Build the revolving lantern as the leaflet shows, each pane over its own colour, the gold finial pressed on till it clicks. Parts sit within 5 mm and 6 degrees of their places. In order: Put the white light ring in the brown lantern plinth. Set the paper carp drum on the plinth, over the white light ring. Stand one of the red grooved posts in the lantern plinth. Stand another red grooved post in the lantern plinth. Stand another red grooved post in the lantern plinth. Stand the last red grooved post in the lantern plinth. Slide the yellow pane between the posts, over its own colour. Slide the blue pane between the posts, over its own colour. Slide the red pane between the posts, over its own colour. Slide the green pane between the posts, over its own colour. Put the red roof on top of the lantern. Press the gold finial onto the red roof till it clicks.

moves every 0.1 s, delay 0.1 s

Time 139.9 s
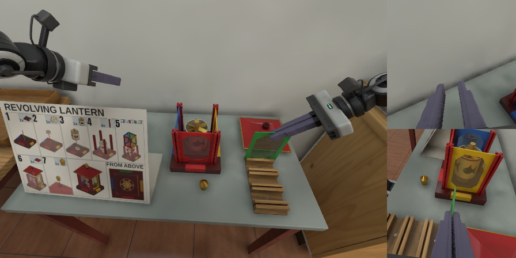C546 R559592337427568505504497600002e629532263 L436565370527562574594501465024e370525262 E500547

R500477499
R500483499
R500490500
hold
hold
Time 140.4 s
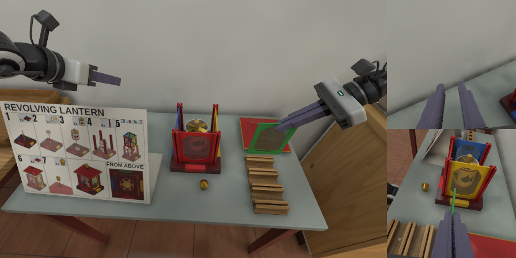C546 R559584337426568505504497600002e629530262 L436565370527562574594501465024e370525262 E500547

hold
hold
R500492500
R500481500e500490498
R499465500
R497452501
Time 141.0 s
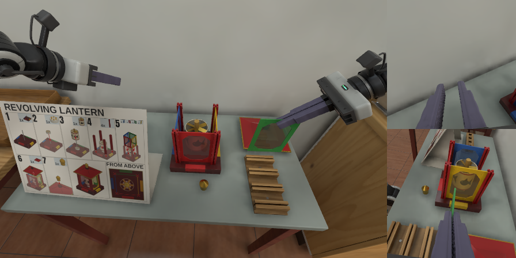C546 R559576337426568505504497600002e629527261 L436565370527562574594501465024e370525262 E500547

R490448504499500500500
R482449508
R472454513499500501500
R465461516
R458470519e478482526
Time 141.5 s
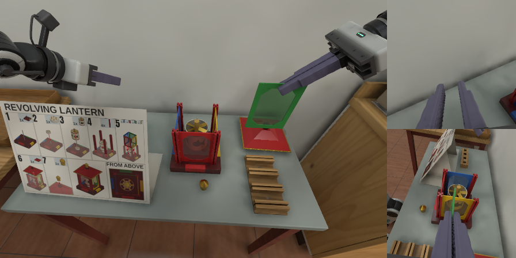C546 R547550342426567504504499600002e623519270 L436565370527562574594501465024e370525262 E500547

R454476521500501500500
R452480522
R452483522
R453490521500500501500
R458499519
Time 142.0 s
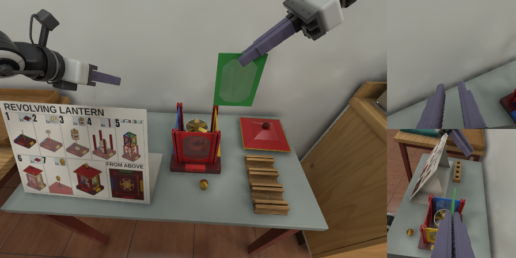C546 R522540354426568504504500600002e606511287 L436565370527562574594501465024e370525262 E500547

R474510512500501501500
R490515505e497502503
R499511501e502501499
R501504500500500500500
hold
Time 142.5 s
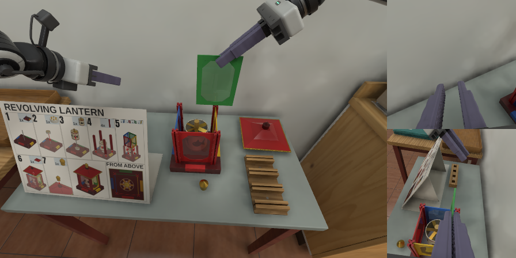C546 R514544357426567504505500600002e601512290 L436565370527562574594501465024e370525262 E500547

hold
R500500500
hold
R499500501
R495501503
R489502506
R482503510
